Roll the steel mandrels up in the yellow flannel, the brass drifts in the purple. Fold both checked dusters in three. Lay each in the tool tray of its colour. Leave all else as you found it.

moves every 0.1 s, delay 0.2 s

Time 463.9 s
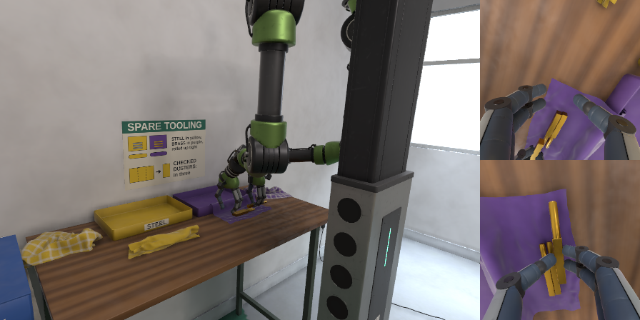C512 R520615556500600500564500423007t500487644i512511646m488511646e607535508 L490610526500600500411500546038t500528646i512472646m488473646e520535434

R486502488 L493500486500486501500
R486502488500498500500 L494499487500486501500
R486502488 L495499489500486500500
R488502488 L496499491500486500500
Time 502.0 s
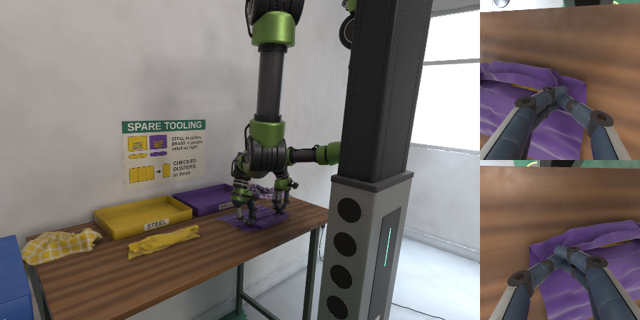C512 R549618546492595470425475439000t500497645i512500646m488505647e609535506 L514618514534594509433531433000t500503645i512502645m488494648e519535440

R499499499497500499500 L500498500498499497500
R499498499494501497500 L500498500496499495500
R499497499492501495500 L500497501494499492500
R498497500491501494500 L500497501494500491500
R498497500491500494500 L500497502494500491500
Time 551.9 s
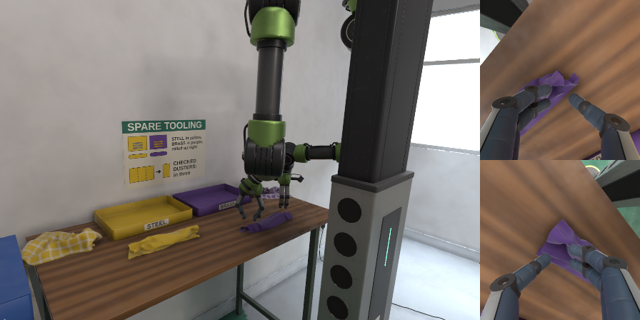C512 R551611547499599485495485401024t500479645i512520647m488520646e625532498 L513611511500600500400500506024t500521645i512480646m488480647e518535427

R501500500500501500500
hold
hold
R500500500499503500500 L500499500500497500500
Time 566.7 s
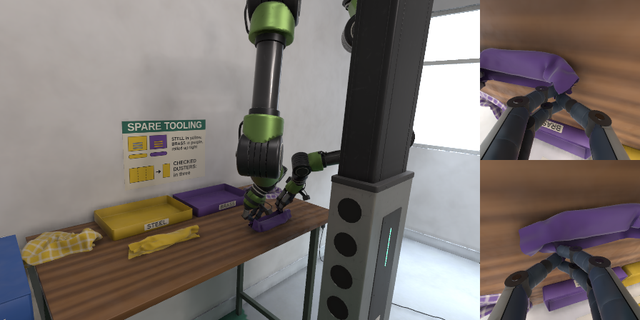C512 R549613541454587516434479428000t500495645i512504647m488502646e640527502 L516613510495585552420528447000t500503645i512493647m488500646e513532412

R504500496504499505500 L503500496504500504500
R504500496504499504500 L503500496504500505500
R504500496504499504500 L503500497504500505500
R504501495504500504500t500523486 L503500497505500504500
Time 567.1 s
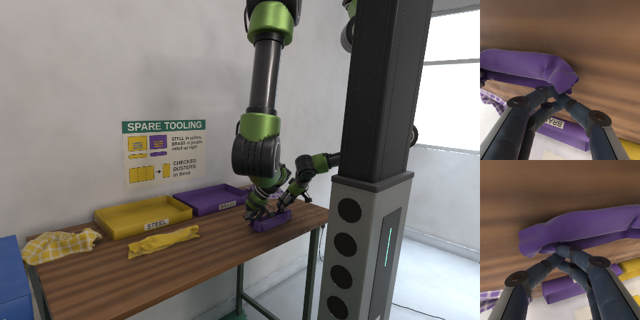C512 R550613540450584520436479426000t500495645i512504647m488502646e644525505 L517613509492582556419527448000t500503645i512493647m488500646e510531411

R504501496504500505500 L503500497504500504500
R504501496504500505500 L503500496504500504500
R504501496504500505500 L503501496504499504500
R504501495504500504500 L503501496504499504500
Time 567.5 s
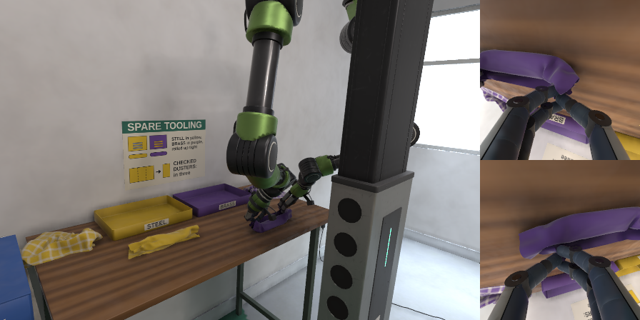C512 R551613539446581524437480425000t500495645i512504647m488502646e646524508 L517613509488579560418526449000t500502645i512493647m488500646e508531411

R505501495504500504500 L504501496504500504500
R504501495504499504500 L503501496504500505500
R504501495504499504500 L503501496504500504500
R504501496503499504500 L503501497504500504500
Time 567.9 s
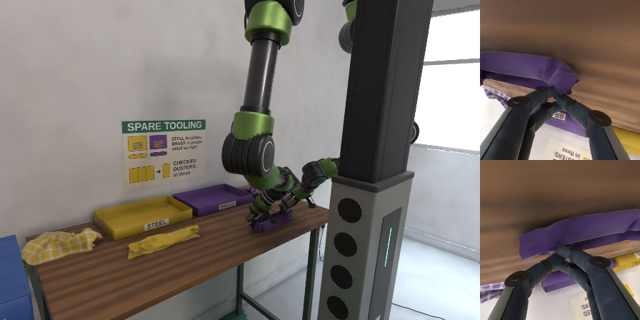C512 R552613538442577527438480424000t500495645i512504647m488502646e648523514 L518613508484576563417524450000t500502645i512493647m488500646e506531412

R504501496503500504500 L503501497503500503500
R503501497 L502501498502500503500
R502501497502500502500 L502501498502500502500
hold
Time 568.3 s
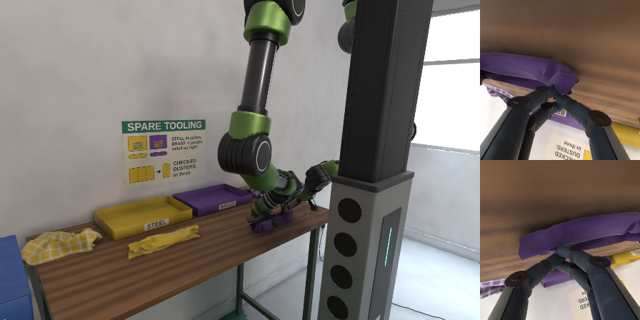C512 R553614536438573530439480423000t500495645i512504647m488502646e648523519 L519614507480572567416522451000t500502645i512493647m488500646e504531413

hold
L500499499
hold
hold
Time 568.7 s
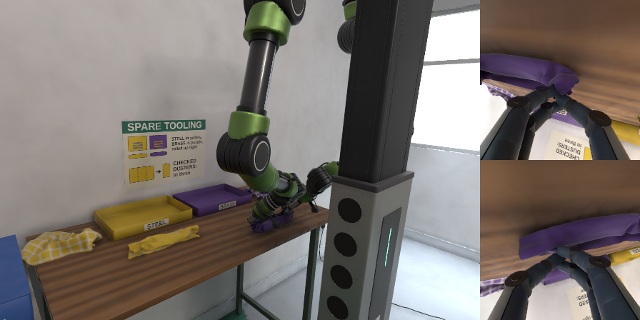C512 R553614536438572531440481423000t500495645i512504647m488502646e648523521 L519614507480571567416522451000t500502645i512493647m488500646e504531413

hold
R501500499 L501500498
R503500498501500501500 L501501497501499501500
R505501496502500502500 L502501495502499502500
R506502495503500502500 L503502494503500503500
R507502495503500502500 L504502493503500503500
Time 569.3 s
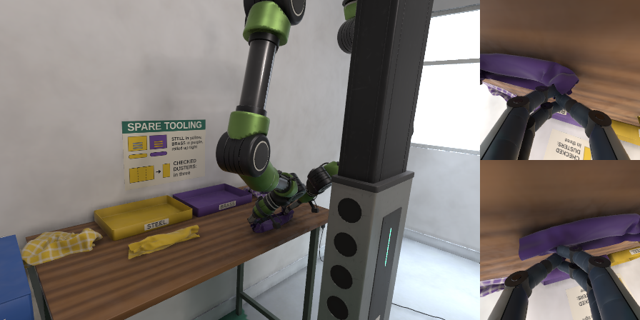C512 R554614536437571531440481423000t500495645i512504647m488502646e647523523 L520614506479571568416522451000t500502645i512493647m488500646e503531414

R507502495503500503500 L504502492503500503500
R507502494503500503500 L504502492503500503500
R508502494503500503500 L504502492
R507502495503500502500 L504502493502500502500
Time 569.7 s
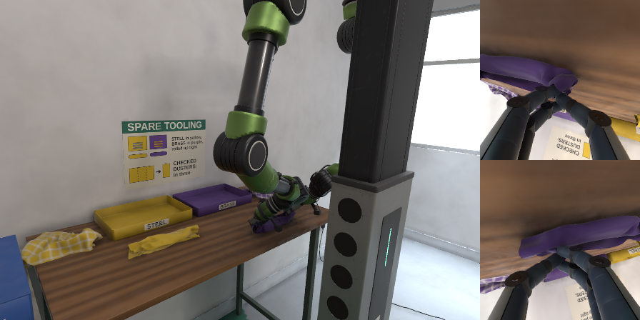C512 R556615534435568534440482422000t500495645i512504647m488502646e645522530 L521614504476567570415521452000t500502645i512493647m488500646e501531415

R506502496502500502500 L504502494502500502500
R504501496502500501500 L503501495
R503501497501500501500
R502500498 L501500497501500501500
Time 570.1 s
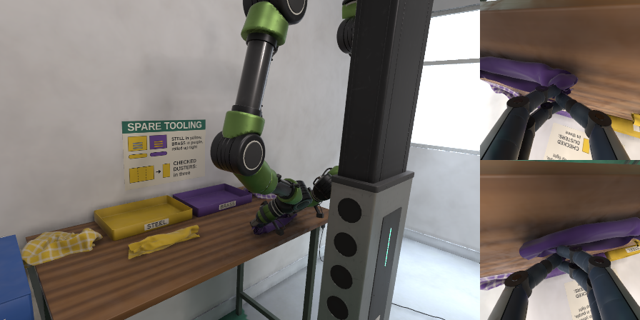C512 R558615533434566535441482421000t500495645i512504647m488502646e641523537 L522615502475565572415520452000t500502645i512493647m488500646e500531417

hold
hold
hold
hold
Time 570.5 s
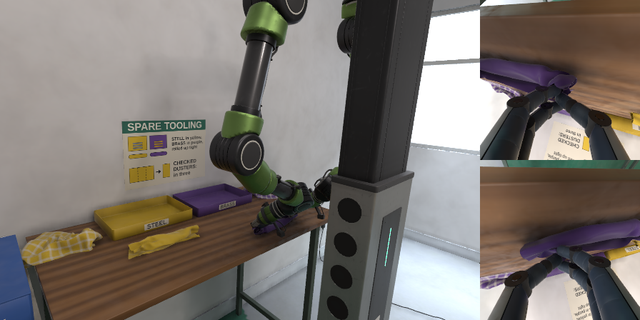C512 R558615533433565536441482421000t500495645i512504647m488502646e640523539 L522615501474564573414520452000t500502645i512493647m488500646e499531417

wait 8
R501501499 L500501499
R501502500 L500502499499500499500
R501503500499500499500 L500503498498500498500
R502504501498500498500 L499504497498500498500
R502505500498500497500 L499505496498500498500
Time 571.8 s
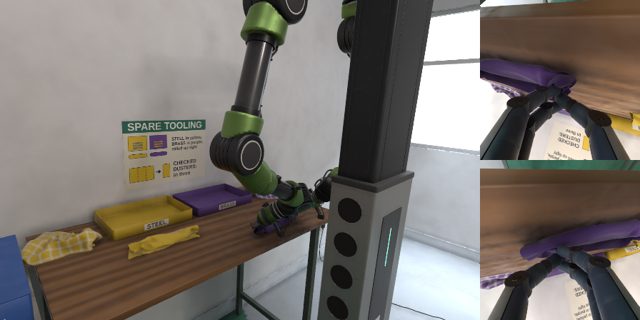C512 R558616533433565536441482421000t500495645i512504647m488502646e640523539 L522616501475564572414520452000t500502645i512493647m488500646e500531417

R503505501498500497500 L499505496498500498500
R502505500498500498500 L499505497498500498500
R502504501498500498500 L499505497498500498500
R502503501 L499504498498500498500
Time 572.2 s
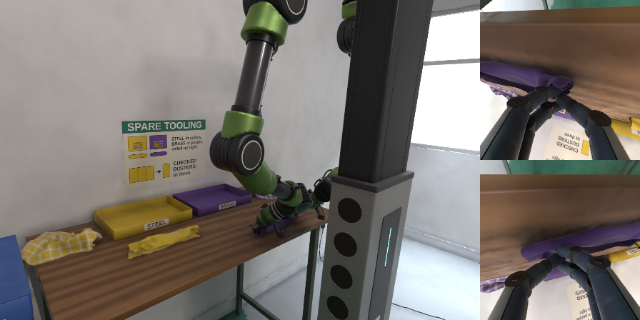C512 R559618533435568534440482422000t500495645i512504647m488502646e642523536 L522617500476567571415521452000t500502645i512493647m488500646e500531416

R501502500498500499500 L499503498
R501501500
hold
hold
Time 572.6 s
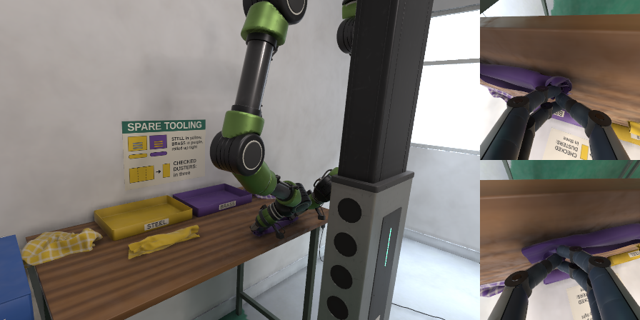C512 R559619533436570533440481422000t500495645i512504647m488502646e643522534 L522619500478568569415521451000t500502645i512493647m488500646e500531416

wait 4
R500500499 Lt500476485i500521489
Rt500515491i500488493m500490494 Lt500485490i500514492m500509493
Rt500499498i500502498m500505499 Lt500503497i500500497m500494498
Rt500487501i500512500m500514501 Lt500515500i500491499m500484500
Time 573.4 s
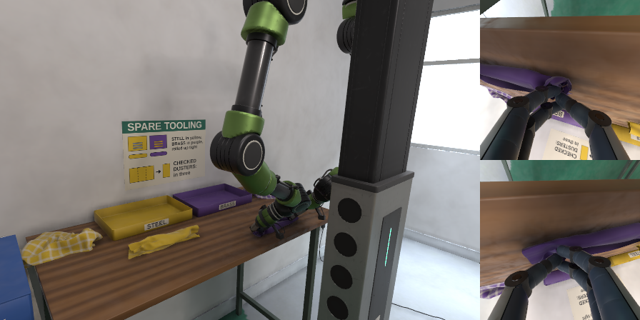C512 R560619533436570532440481422000t500495645i512504647m488502646e643522534 L522619500478569569415521451000t500502645i512493647m488500646e500531416

Rt500485502i500514500m500516501 Lt500518501i500489500m500485501
Rt500486502i500512501 Lt500515502i500490501m500487502
Rt500495500i500506500m500506500 Lt500506501i500495501m500494501
Rt500499500i500501500
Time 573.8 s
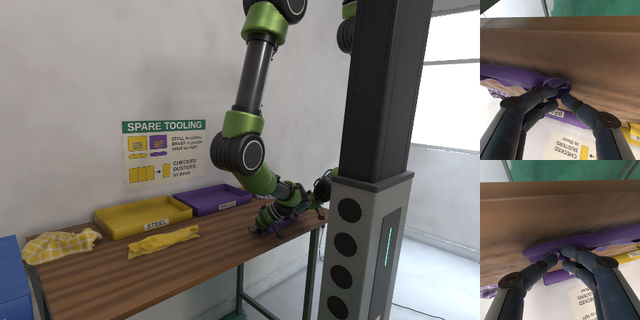C512 R560619533436570532440481422014t500483645i512515646m488515646e643522534 L521619500478569569415521451014t500517645i512485646m488486646e500531416

Lt500499500
hold
Rt500504499i500497500m500497500
Rt500505498i500497499m500496499
Ri500497499
Rt500502500
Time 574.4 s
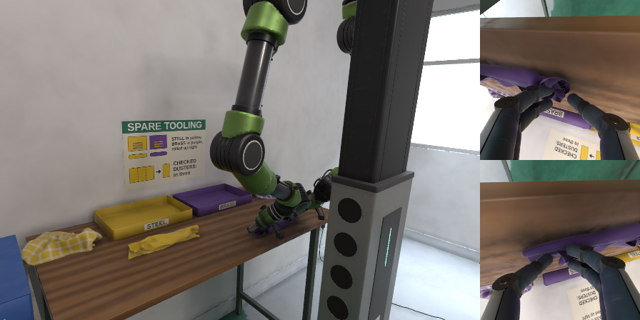C512 R560619533436570532440481422014t500484644i512516646m488516646e643522534 L521619500478569569415521451020t500519645i512482647m488483646e500531416

Rt500499500i500500501
Rt500498501m500501501
hold
Ri500501500
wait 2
R501493500499500499500t500499500i500501500m500501500 L501493498499500499500t500509500i500492500m500491500
R503487499498500497500t500494500i500505500m500505500 L501487496497500498500t500510500i500490500m500489500
R503483500496500495500t500490501i500510500m500510500 L500483496495501496500i500492500m500491500
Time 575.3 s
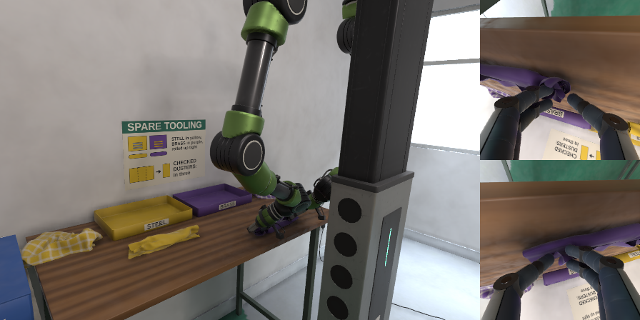C512 R560619533436570532440481422016t500483645i512516646m488516646e643522534 L522619500478569569415521451021t500519645i512481647m488482646e500531416

R502483500495499494500t500489501i500511500m500511500 L500483498494501495500
R501484501495498493500 L499484499493502495500
R501485501495497492500 L499485499492503495500
R500486501495496492500i500501500 L499486500492505496500
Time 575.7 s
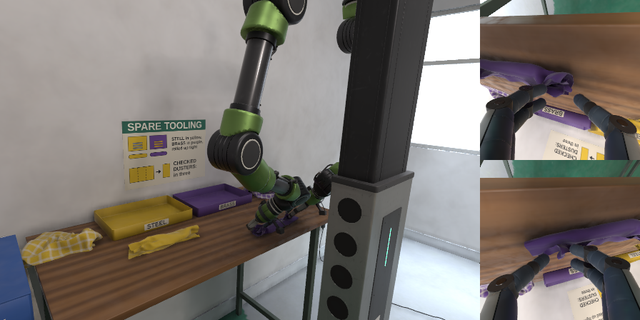C512 R560614533440574529439481423035t500473646i512526646m488525646e650520529 L522614499481573566416522451039t500529645i512473647m488472646e499529411

R500487502496495491500 L498488500491505496500
R500488503496493491500 L498489500491506497500
R499489503497492491500 L498490501490507498500
R499491503497491490500 L499491501490509498500
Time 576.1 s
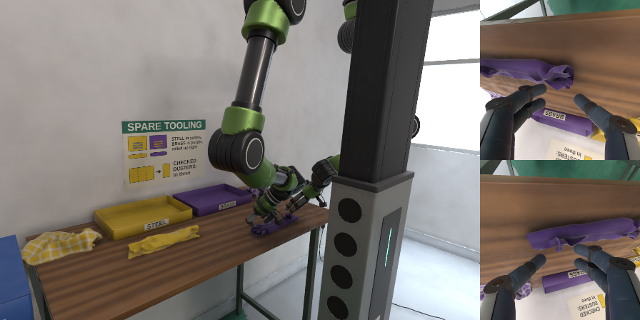C512 R561609533447582521442482421040t500471646i512528646m488528647e655519518 L521609499488581558414521453040t500529645i512472647m488472646e500529407

R499492502497490490500 L499492501490510499500
R498493502498489489500 L499493501489511499500
R498493502498488489500 L498493502489512500500
R498494502499487489500 L498494502488513500500
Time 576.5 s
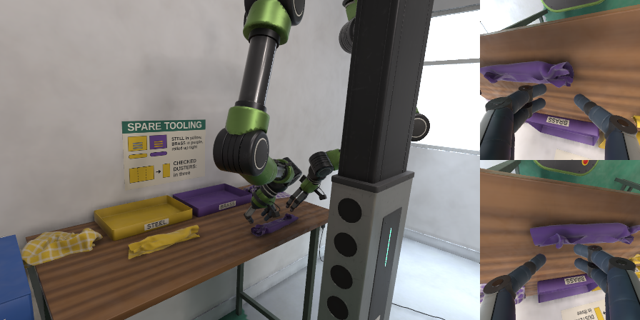C512 R561607534454588512449485415040t500471646i512528646m488528647e655519507 L521607499495587549410518460040t500529645i512472647m488472646e503528405

R498495503499486489500 L498494503488514501500
R498496503500485488500 L498496503487515502500
R497496503500484488500 L497497502487516502500
R496497503500484489500 L497498502488515502500
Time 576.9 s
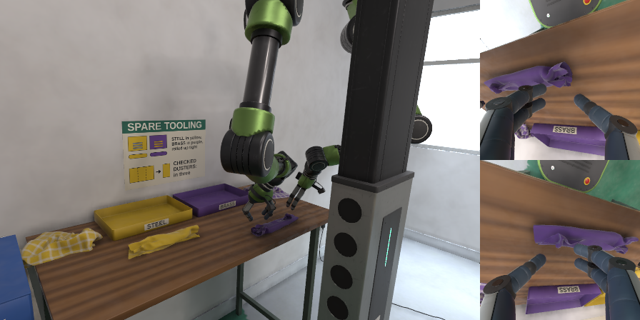C512 R560606534463593506459489410040t500471646i512528646m488528647e652520501 L521605499501592539405513470040t500529645i512472647m488472646e507529406

R497498502500485490500 L498498502489514502500
R498499502501488492500 L498499502492511502500
R498499501501491494500 L499499501494508502500
L499500501496505501500
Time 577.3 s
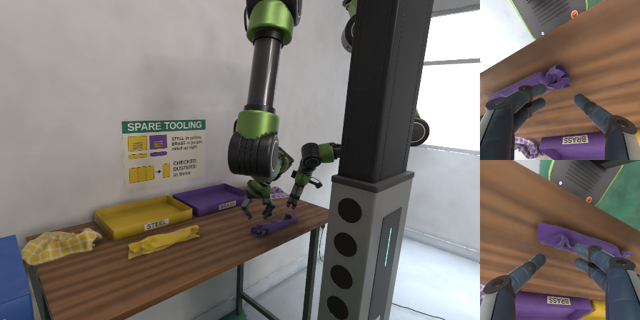C512 R560605535474597500474493404040t500471646i512528646m488528647e648522499 L520605500504596526401508485040t500529645i512472647m488472646e510530408

R500500500500497498500
L500500500
hold
hold
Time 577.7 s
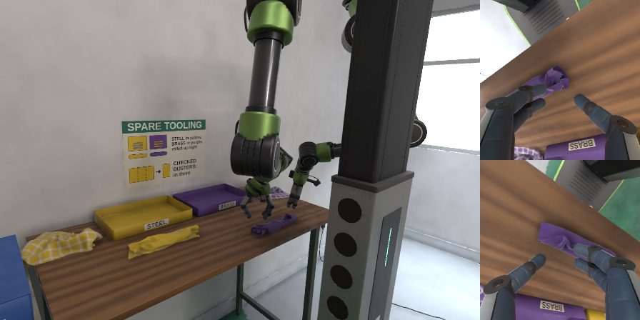C512 R559605535478598499480494402040t500471646i512528646m488528647e647523499 L520605500504598521401506491040t500529645i512472647m488472646e511531409

hold
R499500500500498499500t500496500i500504500m500504500 L500500500499502500500t500506500i500494500m500494500
R499500500499495498500 L500500501498505500500
R499500500499491495500 L500500501496509499500
R499500500498488494500 L500500502494512499500
